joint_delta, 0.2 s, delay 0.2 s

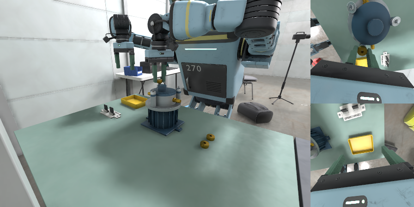R joints 141 62 -96 118 -74 97 -124, 429 -296 222, 0 0 -100, 0 -100 0, 110. L joints 132 6 -91 93 103 -89 150, 440 -50 187, 0 -1 -100, 89 -45 0, 28. Torso joints 385. Base. Camera 915 335 311, -71 -61 -36, -65 76 -1

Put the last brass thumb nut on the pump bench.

R501499501500501501501500 L525549520543526478437494 B500500500
